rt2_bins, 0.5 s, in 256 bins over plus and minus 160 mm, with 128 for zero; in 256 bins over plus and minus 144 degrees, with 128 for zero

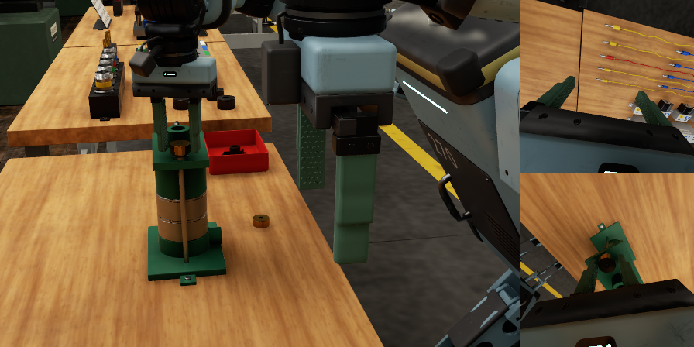R 522 -43 210, 0 0 -100, 96 -26 0, 37. L 419 458 327, 0 0 -100, 0 100 0, 110. Base. Camera 520 867 516, -12 -92 -37, -99 13 -1

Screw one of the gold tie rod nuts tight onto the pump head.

0 128 128 128 128 128 183 169 128 128 128 128 128 128 0 128 128 128
